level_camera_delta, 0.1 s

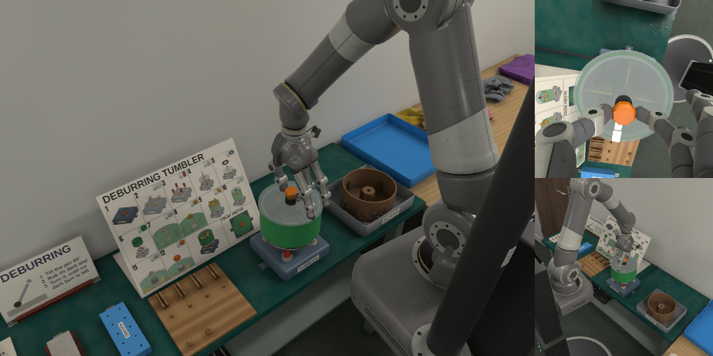R 59 770 880, 0 100 0, 71 0 -71, 29, tips 0 -27 175, 30 95 176, 0 25 177, -30 94 176. Base. Camera 1812, 0 64 77, 100 1 0

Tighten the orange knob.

R499499499500496500487t500502500i500500500m500496499r500500500
